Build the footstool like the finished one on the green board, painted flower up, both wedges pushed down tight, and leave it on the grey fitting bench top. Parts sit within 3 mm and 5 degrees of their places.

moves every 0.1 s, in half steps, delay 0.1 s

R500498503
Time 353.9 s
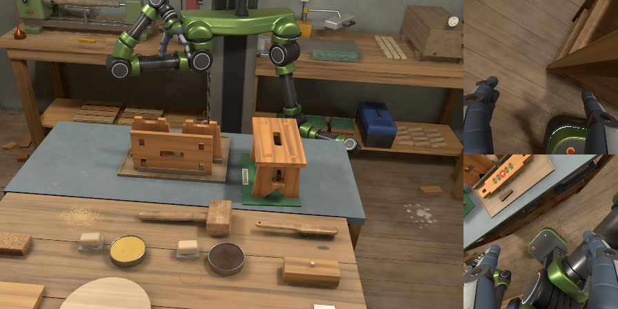C535 R447679700506597477415517549126t500425646i512574647m488574647e381697706 L647835661505597475405497468126t500575645i512426647m488426647e599785741

R500496503 L501496501
R500486503e500488497 L500486503e500488500
R503474503e500474497 L500472503e500474500
R503458503e500458497 L499458501e500458500
R501444504e500446497 L500446500e501450499
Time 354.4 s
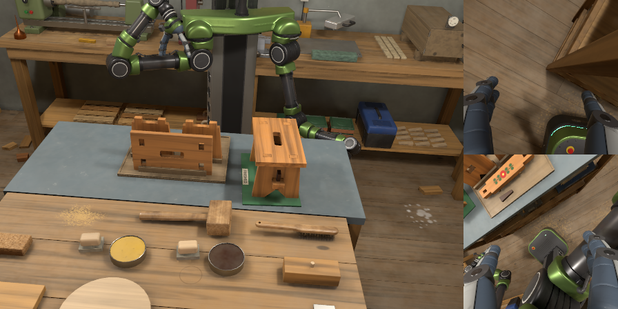C535 R447677700506597477415517549126t500425646i512574647m488574647e381695706 L647833661505597475405497468126t500575645i512426647m488426647e599783741

R500436503e500436497 L500436500e501446499
R500438503e500438497 L501438501e501446499
R501442501e500442497 L501442501e500446500
R501444501e500446497 L501446501e500446500
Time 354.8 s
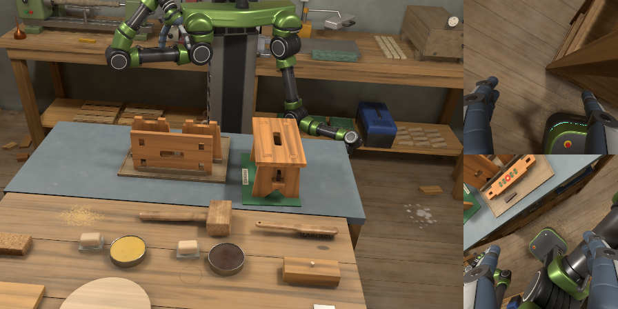C535 R447666700506597477415517549126t500425646i512574647m488574647e381683706 L647822661505597475405497468126t500575645i512426647m488426647e599772741

R501444501e500446497 L501446501e500446500
R501444504e501446499 L501444501e500446500
R501448504e501448499 L501448501e500446500
R501448504e501448499 L500448503e500446500
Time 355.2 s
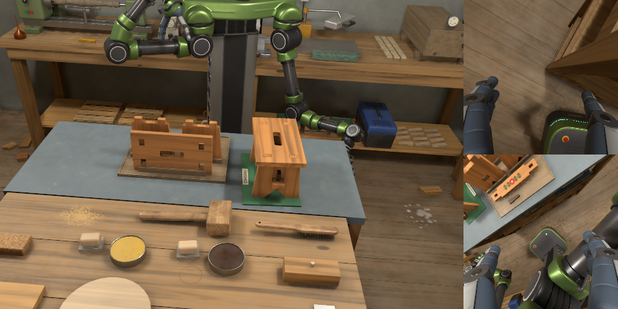C535 R447657700506597477415517549126t500425646i512574647m488574647e381674706 L647813661505597475405497468126t500575645i512426647m488426647e599763741

R500446503e500446497 L499446501e500446500
R500444503e500446497 L499444501e500446500
R500444503e500446497 L500444500e501446499
R503448503e500448497 L501448501e501446499
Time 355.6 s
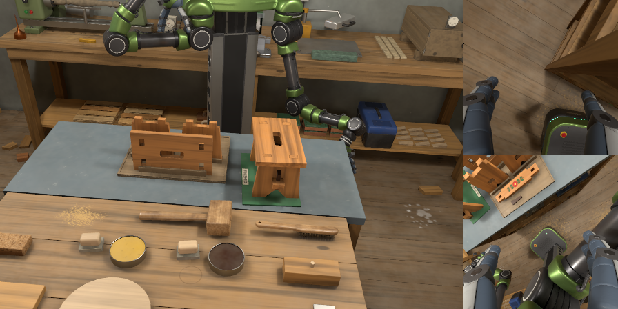C535 R447649700506597477415517549126t500425646i512574647m488574647e381667706 L647805661505597475405497468126t500575645i512426647m488426647e599757741

R503448503e500448497 L501448501e501446499
R503450503e500450497 L501450501e500446500
R500454503e500456497 L501456501e500446500
R500466503e501468499 L501468501e500456500
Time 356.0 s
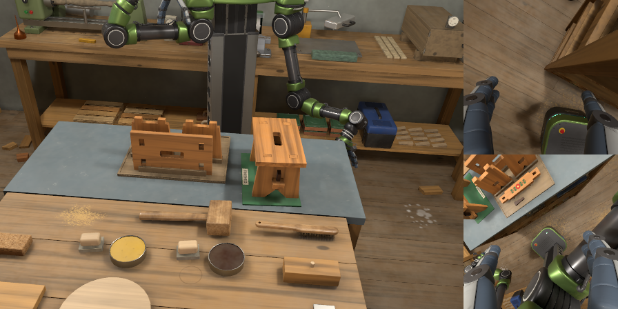C535 R447640700506597477415517549126t500425646i512574647m488574647e381659706 L647796661505597475405497468126t500575645i512426647m488426647e599748741

L500482503
hold
hold
hold
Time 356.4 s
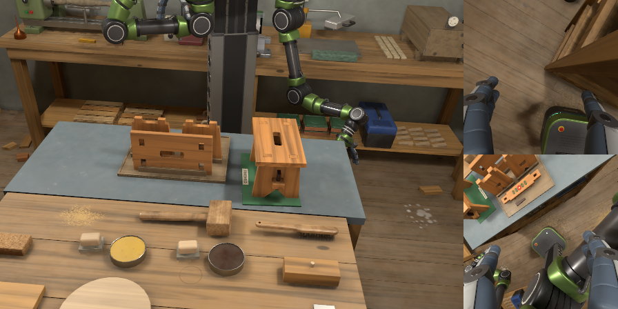C535 R447637700506597477415517549126t500425646i512574647m488574647e381655706 L647793661505597475405497468126t500575645i512426647m488426647e599742742

R506506480495492483500t500505500i500495500m500495500 L491486503493512490500t500495500i500505500m500505500
R514514454490484466500t500512500i500488500m500488500 L483472505486524477500t500488500i500512500m500512500
R525528416483474439500t500511500i500489500m500489500 L469454508478542460500t500488500i500512500m500512500
R536538386477470420500t500511499i500490499m500490499 L460438507473554448500t500489500i500511500m500511500
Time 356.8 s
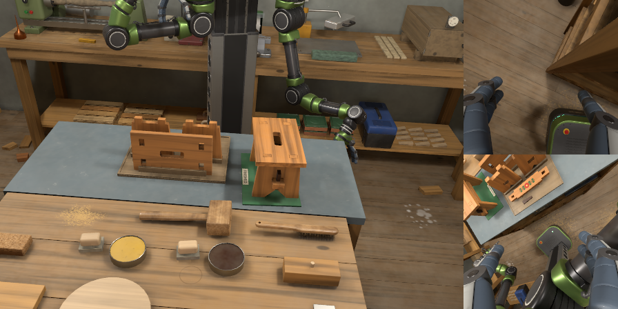C535 R449638696518595474415528544114t500434646i512565647m488565647e383661703 L645790662510595470403503476115t500567646i512435647m488435647e597743743

R546546371471472406500t500511499i500490499m500490499 L453428511471562440500t500489500i500511500m500511500
R556550370470476402500t500511500i500489500m500489500 L450422514471564440500t500489500i500511500m500511500
R563550377469484400500t500512500i500488500m500488500 L451422516472564441500t500495500i500503500m500503500
R570548384469490403500t500512500i500487500m500487500 L454422516473564443500t500501500
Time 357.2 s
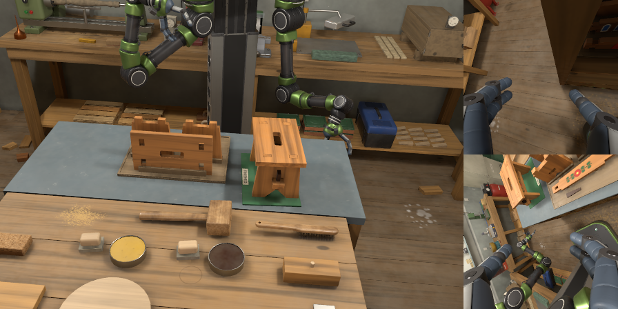C535 R458646672572562469442578521084t500449646i512550647m488550647e409711694 L637776663527580446408538510088t500553646i512448647m488448647e584747755

R577548389469498403500t500512500i500488500m500488500 L456424514475564444500t500496500i500503500m500503500
R586550391470508404500t500512500i500488500m500488500 L456424512477566444500t500482499i500514500m500514500
R595552394473518404500t500503500i500498500m500498500 L455424507479568443500t500469497i500524499m500524499
R605554398483528409500t500513498i500490499m500490499 L453422500480574441500t500503500i500499500m500499500
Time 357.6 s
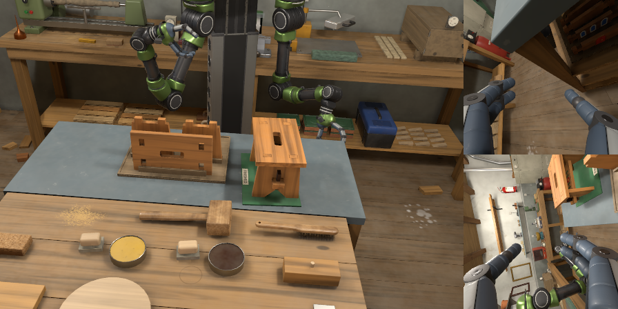C535 R471652655592516463486599507059t500462646i512538647m488538647e437734703 L630765664527564428430564531070t500542646i512456647m488456647e578747762

R612556403492534416500t500505500i500495500m500495500 L451418494482578437500
R613556410508540427500 L449416487483580436500
R608552414521542438500t500510498i500492499m500492499 L445416480485582435500
R597546419535540453500t500499500i500499500m500499500 L444416476488584435500
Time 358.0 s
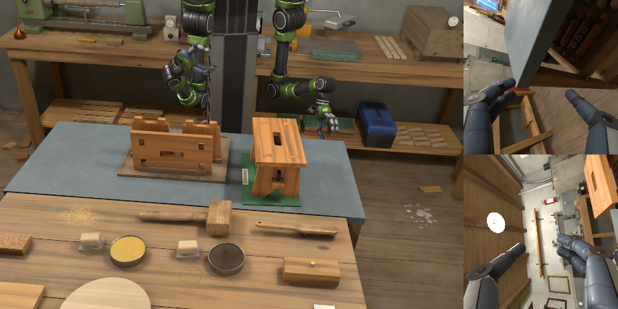C535 R489659638580472447534594501048t500468645i512532646m488532646e467747729 L622751663511548413475586545080t500549646i512452647m488452647e575747766

R584538423542534466500 L441416470488584435500
R573532431546526479500i500503501m500503501 L441418467490584435500
R564524437547518486500 L442420464490584435500
R558518442550512491500i500501500m500501500 L442418464490582435500
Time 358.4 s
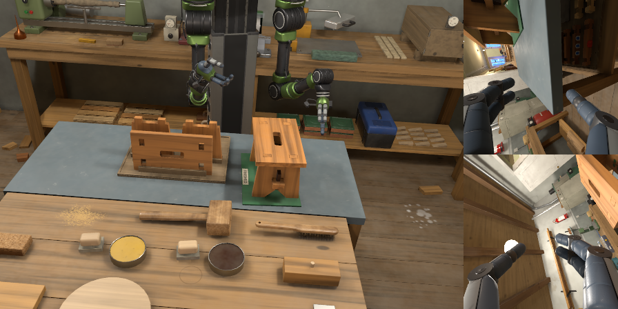C535 R502666625562473427553584513047t500467645i512531647m488531647e470747738 L611737657485543411530588538082t500550646i512451647m488451647e578747762

R558514445551508496500 L440420463489582433500
R564514448556500504500 L439420464489582433500
R568514450559492513500 L439420464488582432500
R574514450563480523500 L437420466488580432500
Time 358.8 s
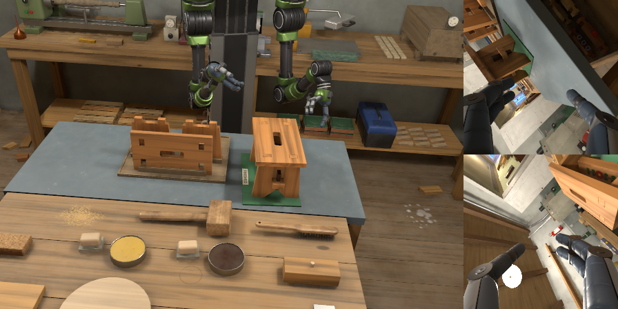C535 R513670613559499420554574539048t500467645i512532647m488532647e474746723 L600723650460550423576565503082t500550646i512451647m488451647e584746747

R578514448568470534500 L434420466486580430500
R574516447572460547500 L432420468486580430500
R567516445573450557500 L429420471485578429500
R555518445572444561500 L427418475484576430500
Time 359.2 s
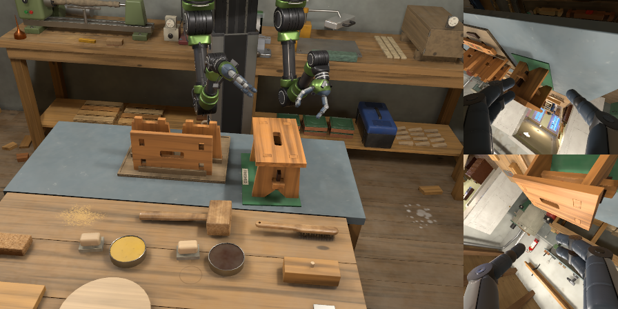C535 R526674604569542441527561575048t500467645i512532646m488532646e482735693 L588710645451563440587530461082t500550646i512451647m488451647e587741731

R547518448569442558500 L427418481484574430500
R537514457564444553500 L430422487485568435500
R532510467558448544500 L434426494485562437500
R527504480551454537500 L442436497485554446500
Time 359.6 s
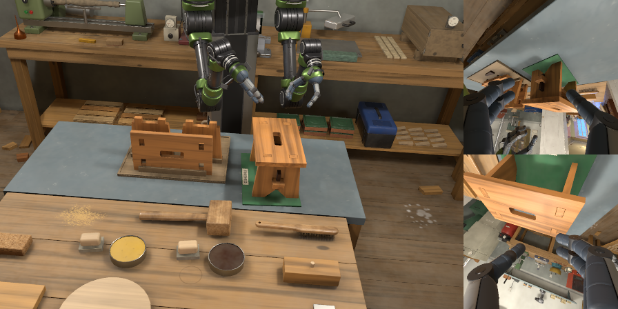C535 R534678597562577486484530594048t500467645i512532646m488532646e486713666 L577697642457577453569493427082t500550646i512451647m488451647e584734715

R526502489544460530500 L450444500487546454500
R520496498535468522500 L462456500490536463500
R516494502528474515500 L469464502492528471500
R508494503517484509500 L482478504495518483500
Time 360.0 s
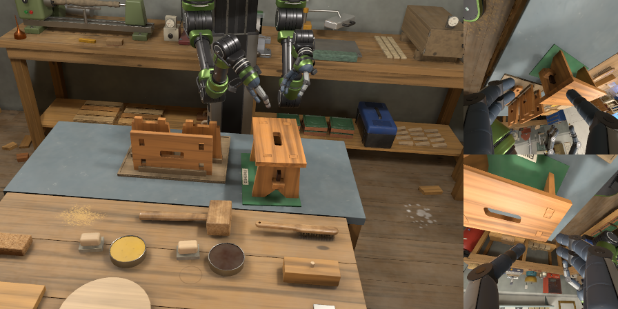C535 R537678596549585517461504592048t500467645i512532646m488532646e490697657 L570689642466583456546474415082t500550646i512451647m488451647e579729707

L491488503
hold
hold
hold
hold
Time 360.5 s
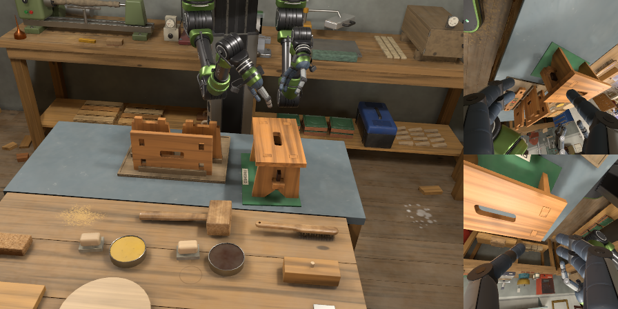C535 R538678596547586522458500591048t500467645i512532646m488532646e490695655 L569688642467584457541472413082t500550646i512451647m488451647e579728706

hold
L498498504
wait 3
B500500499
B501496492
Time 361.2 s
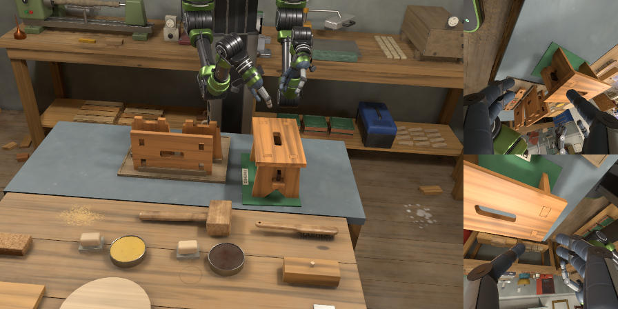C535 R537678596547586521458500591048t500467645i512532646m488532646e490695656 L568688642467584457541472413082t500550646i512451647m488451647e579728706

B502490480
B502482465
B503476451
B504470440
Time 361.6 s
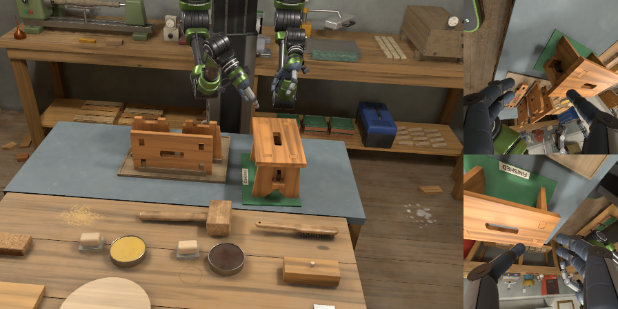C535 R516678593548586517467500594048t500467645i512532646m488532646e473695657 L551688636463584460533472410082t500550646i512451647m488451647e566728698

B504466432
B503464427
B503463425
B504464427
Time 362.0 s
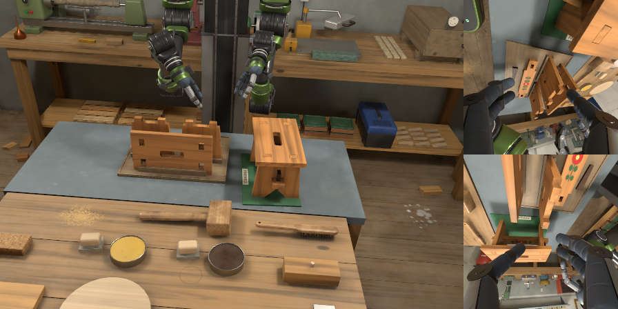C535 R471678592551586508485500599048t500467645i512532646m488532646e446695661 L513688628457584468516472405082t500550646i512451647m488451647e544728688

B504466431
B503470438
B503475449
B503482462
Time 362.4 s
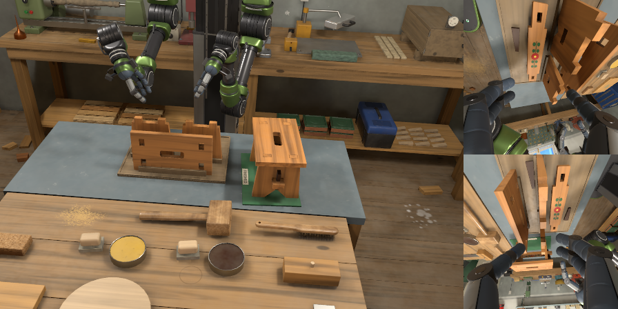C535 R419678602552585497506500600048t500467645i512532646m488532646e406695677 L468688628451584477496472404082t500550646i512451647m488451647e508728680

B502489476
hold
hold
hold
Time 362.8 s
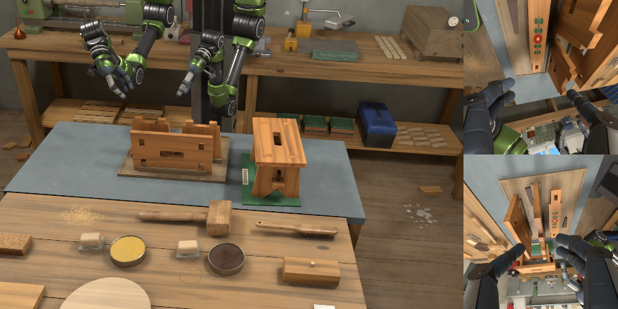C535 R411678606552585495510500600048t500467645i512532646m488532646e400695681 L460688630450584479492472404082t500550646i512451647m488451647e502728679

hold
hold
hold
hold
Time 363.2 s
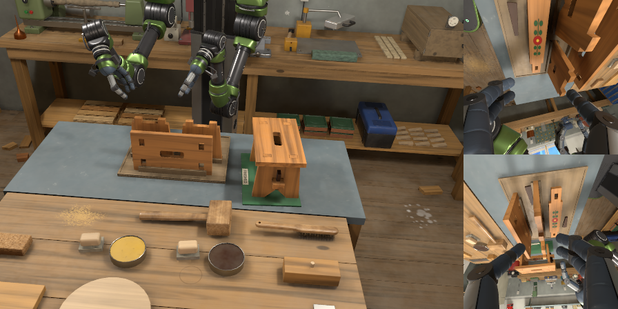C535 R411678605552586495510500600048t500467645i512532646m488532646e400695681 L461688629450584479492472404082t500550646i512451647m488451647e502728679

hold
hold
R508518500 L496526496506500497500
R513540499 L489556488513500493500
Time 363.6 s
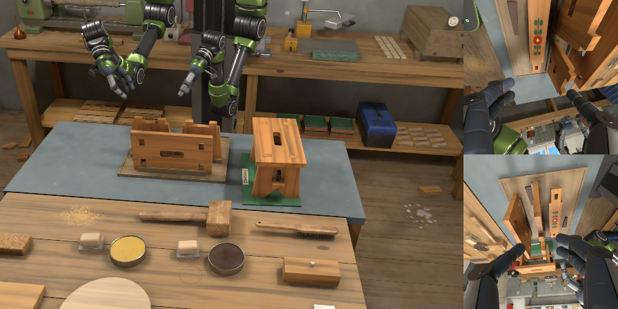C535 R411678605551586495510500600048t500467645i512532646m488532646e400695681 L461689629450584480492472404082t500550646i512451647m488451647e502729680

R520564495 L481592480522498488500
R524574494499498499500 L477614475527498485500
R526576495 L474626472530498482500
R521570496 L477628472530496482500
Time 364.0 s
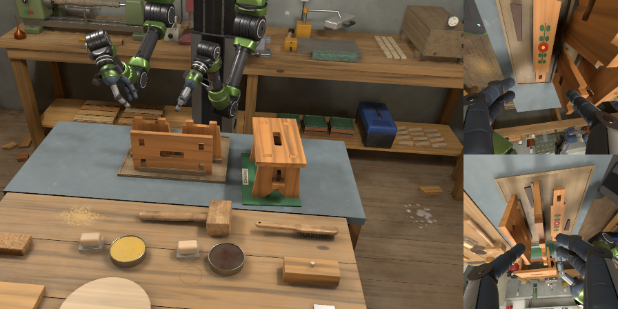C535 R414688604552585495509500600048t500467645i512532646m488532646e402701683 L457703626456589490491485402082t500550646i512451647m488451647e504732684

R517554498500498500500 L479618475527496485500
R513540499 L485604478520498489500
R510526499 L492580483
R506516500 L498558486504500496500
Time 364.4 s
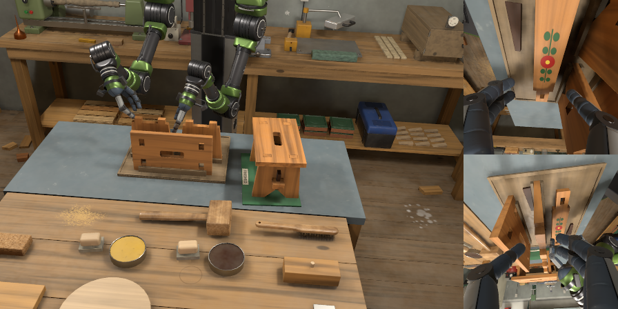C535 R417698603552585496508500600048t500467645i512532646m488532646e405707687 L454725621464593504492501400082t500550646i512451647m488451647e506735689

L500536492
L500522497
L500510500
hold
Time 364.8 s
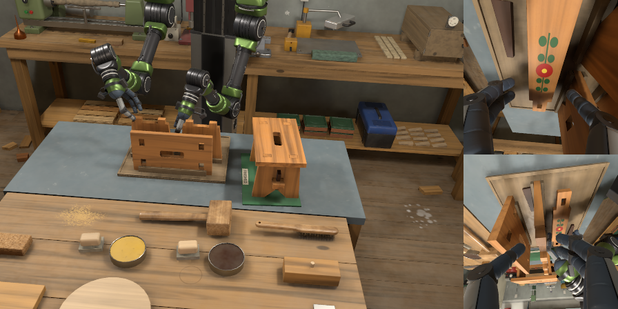C535 R417699603552585495508500600048t500467645i512532646m488532646e405708687 L454730620465593504492502400082t500550646i512451647m488451647e507736690

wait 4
R503498503
R503496506
hold
hold
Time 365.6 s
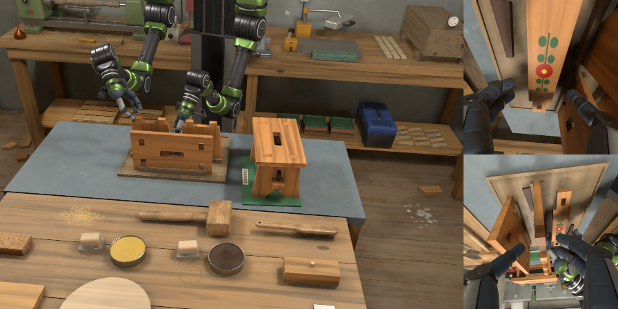C535 R417699604552585495508500600048t500467645i512532646m488532646e405708687 L454730620465593504492502400082t500550646i512451647m488451647e507736690

hold
hold
R508512500t500505500i500495500m500495500 L500514500t500496500i500504500m500504500
R518526499 L501530499
R525538501i500495500m500495500 L501544499t500496500i500504500m500504500
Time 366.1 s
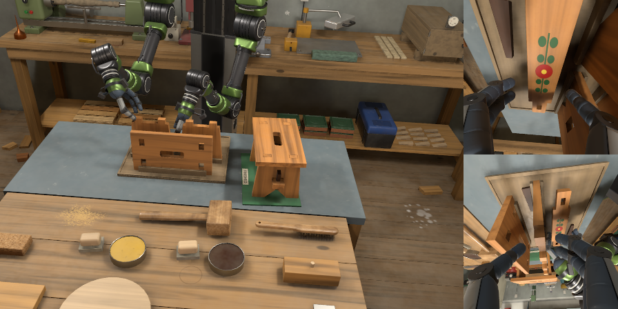C535 R418701603552585495508500600042t500470645i512529647m488529647e406709688 L454732620465593504492502400077t500547646i512454647m488454647e507736691

R528540501t500504500i500495500m500495500 L503548497t500496500i500504500m500504500
R528540501t500504500i500495500m500495500 L503544497t500496500i500504500m500504500
R527540499t500504500i500495500m500495500 L501538499t500496500i500504500m500504500
R527540499t500504500i500495500m500495500 L500524500t500496500i500505500m500505500
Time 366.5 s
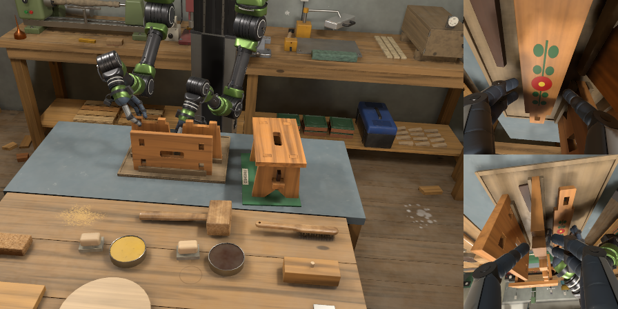C535 R422707603552585496508500600033t500474645i512524646m488524646e408712690 L454739619465593504492502400069t500544646i512457647m488457647e509738694

R527540499t500504500i500495500m500495500 Lt500496500i500505500m500505500
R525538501t500504500i500495500m500495500 Lt500495500i500505500m500505500
R523534501t500504500i500495500m500495500 Lt500495500i500505500m500505500
R516522502t500504500i500495500m500495500 Lt500495500i500505500m500505500
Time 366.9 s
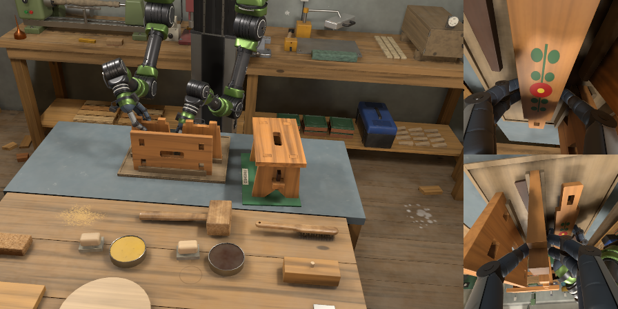C535 R427714603552585496508500600021t500479645i512517647m488517647e412716693 L454741619465593504492502400058t500538646i512463647m488463647e510739695

Rt500504500i500495500m500495500 Lt500499499i500501499m500501499
Rt500504500i500495500m500495500 Lt500487497i500509498m500509498
Rt500500501i500499500m500499500 Lt500475493i500518496m500518496
Rt500511496i500492497m500492497 Lt500468489i500525494m500525494
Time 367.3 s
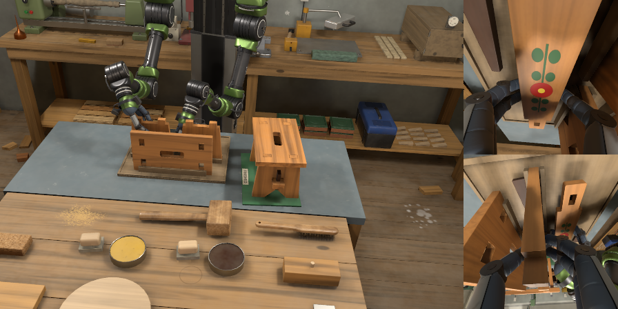C535 R428716603552585495508500600015t500482646i512514647m488514647e412717693 L454741619465593504492502400055t500536645i512464646m488464646e510739695

Rt500522489i500484492m500484492 Lt500469490
Rt500529484i500478489m500478489 Lt500469490i500527493m500527493
Rt500527485m500478489
Ri500477489m500477489
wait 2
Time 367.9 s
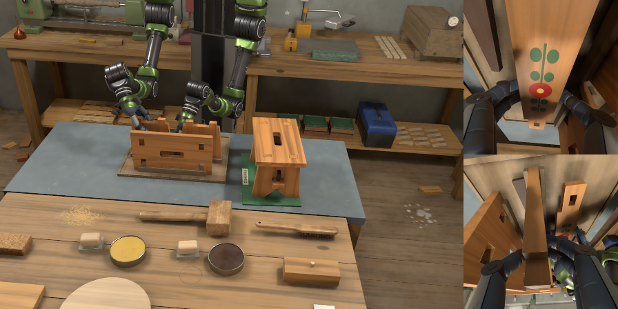C535 R428716603552585496508500600012t500484644i512513646m488513646e412717693 L454741619465593504492502400053t500535644i512464646m488464646e510739695

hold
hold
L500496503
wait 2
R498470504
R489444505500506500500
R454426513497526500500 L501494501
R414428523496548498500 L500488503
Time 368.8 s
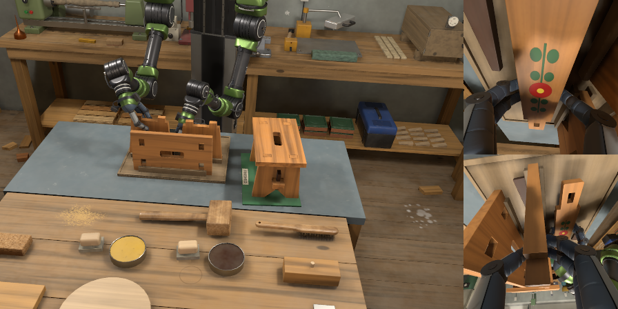C535 R427711603552585495510500600012t500484644i512513646m488513646e412716692 L454741619465593504492502400053t500535644i512464646m488464646e510739695

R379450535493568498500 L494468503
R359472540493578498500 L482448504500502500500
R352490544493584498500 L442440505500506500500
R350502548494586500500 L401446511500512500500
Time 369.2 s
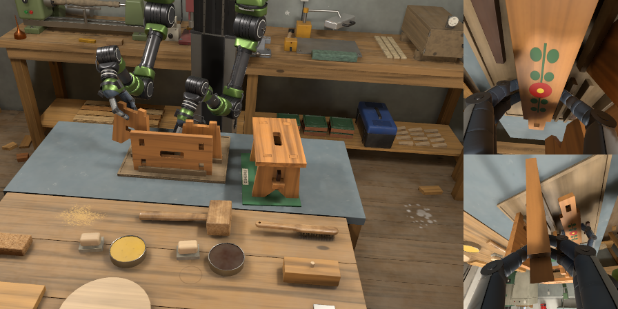C535 R407703607547584473546503589012t500485644i512513646m488513646e406718695 L452736619465593504492502400053t500535644i512464646m488464646e508738693

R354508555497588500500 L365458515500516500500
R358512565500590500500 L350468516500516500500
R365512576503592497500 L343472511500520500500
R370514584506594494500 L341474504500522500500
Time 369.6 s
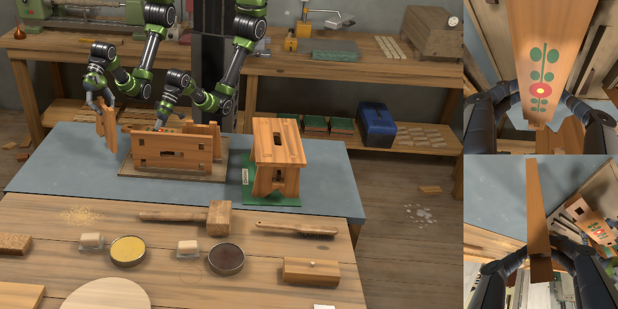C535 R379705617525583451587503549012t500485644i512513646m488513646e401725705 L427729621466594509482502402053t500535644i512464646m488464646e493729686

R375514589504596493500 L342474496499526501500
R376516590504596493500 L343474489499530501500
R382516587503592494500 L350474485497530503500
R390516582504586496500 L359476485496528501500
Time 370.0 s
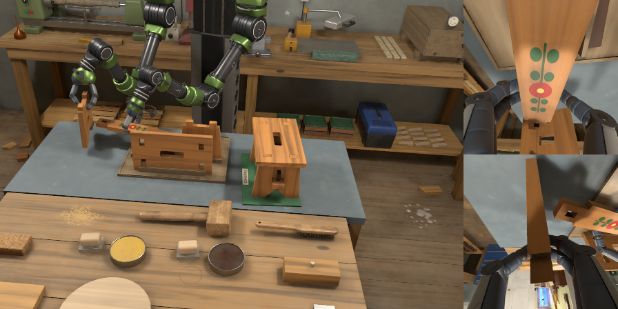C535 R357708632500584445600498497012t500485644i512513646m488513646e399728711 L400725620468594514466502406053t500535644i512464646m488464646e479716681

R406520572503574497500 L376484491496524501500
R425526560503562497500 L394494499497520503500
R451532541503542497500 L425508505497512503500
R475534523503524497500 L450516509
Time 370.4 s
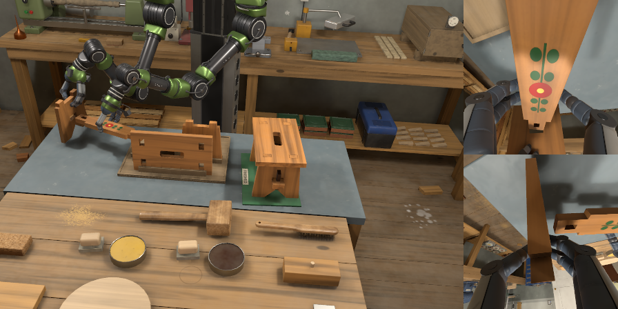C535 R343712642483584449593496463012t500485644i512513646m488513646e397729713 L382724619470594517455501411053t500535644i512464646m488464646e470705678

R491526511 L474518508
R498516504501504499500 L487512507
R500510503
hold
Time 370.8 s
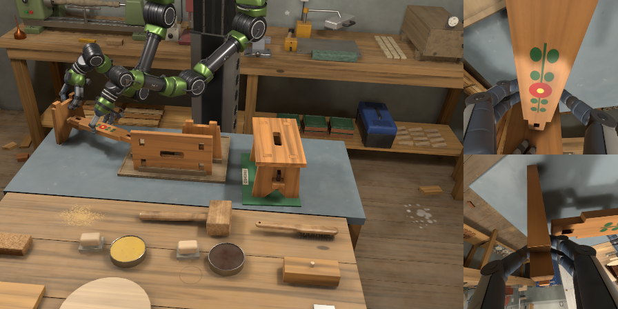C535 R341716644480585451590496456012t500485644i512513646m488513646e397730715 L377727620469594516454500411053t500535644i512464646m488464646e467702678

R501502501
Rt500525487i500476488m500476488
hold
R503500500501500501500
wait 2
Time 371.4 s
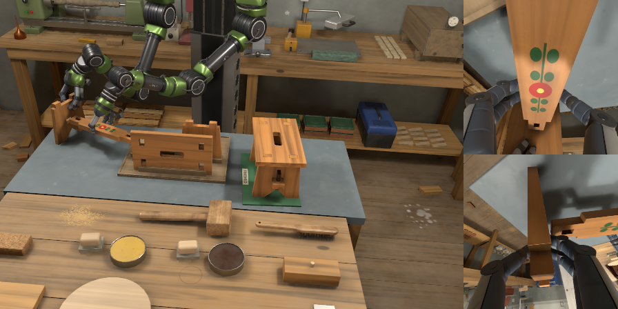C535 R341716644480585451590496456011t500485644i512513646m488513646e397730715 L377727620469594516454500411053t500535644i512464646m488464646e466702679

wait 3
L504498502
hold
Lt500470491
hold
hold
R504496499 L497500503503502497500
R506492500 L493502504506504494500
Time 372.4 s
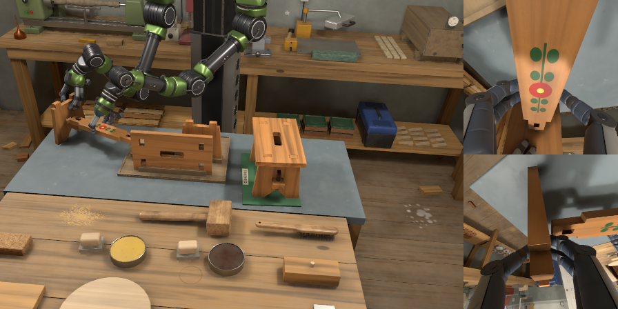C535 R341716644479585451590496456011t500485644i512513646m488513646e398731715 L377727620469594516454500411053t500535644i512464646m488464646e467702679

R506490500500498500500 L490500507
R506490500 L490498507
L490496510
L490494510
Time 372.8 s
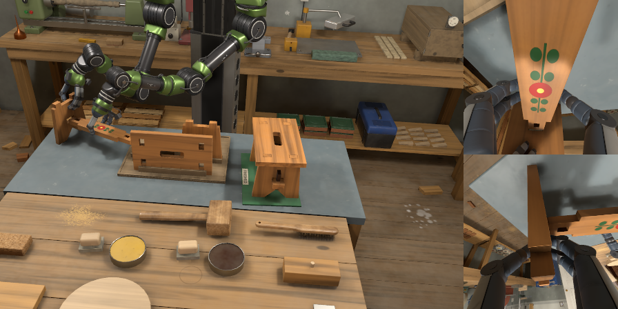C535 R341716643480585451590496456011t500485644i512513646m488513646e398730715 L375728621472594519453504412053t500535644i512464646m488464646e465699678

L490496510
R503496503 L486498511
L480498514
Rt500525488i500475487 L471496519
